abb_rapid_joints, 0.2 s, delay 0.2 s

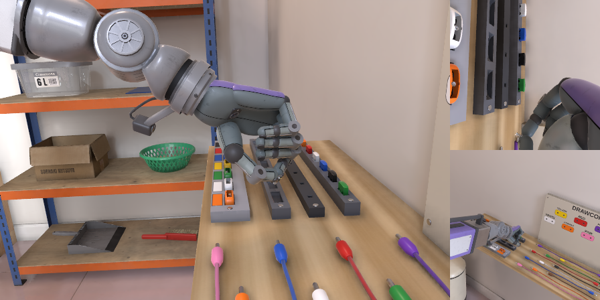R joints -15 71 65 -17 -18 -34, 716 142 61, 51 -42 -75, 65 76 2, 0, tips 17 40 103, 20 53 103, 7 34 79, -8 30 71, -17 31 63. Torso joints 697. Base. Camera 740 -242 212, -22 94 -28, 98 21 -5
MoveAbsJ [-15.0,71.1,65.3,-17.2,-17.7,-34.2], vmax, fine, tool0;
g_MoveTo 0.0;
Set_thumb [17.2,39.8,103.5];
Set_index [19.7,52.9,102.5];
Set_middle [6.6,33.8,78.7];
Set_ring [-7.9,29.6,70.6];
Set_little [-17.3,30.8,63.3];
Set_torso [696.5];
Set_base [0.0,0.0,0.0];

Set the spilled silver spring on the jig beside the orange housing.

MoveAbsJ [-19.8,66.1,40.6,-82.1,-14.2,19.7], vmax, fine, tool0;
Set_thumb [17.5,42.0,102.3];
Set_index [19.9,51.5,101.9];
Set_middle [6.5,33.6,79.1];
Set_ring [-8.1,29.4,70.0];
Set_little [-16.7,31.0,64.2];
Set_base [0.1,0.0,0.0];
